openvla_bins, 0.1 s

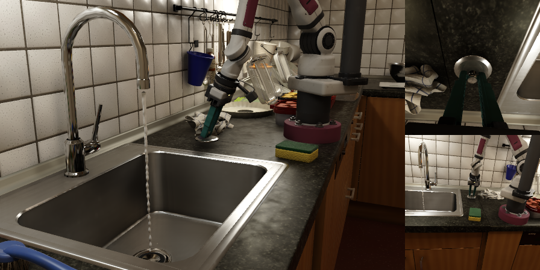R 13 -8 1106, -33 86 40, -46 22 -86, 19. Camera 1164, 0 -97 -25

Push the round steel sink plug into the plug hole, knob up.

124 123 118 128 124 127 1
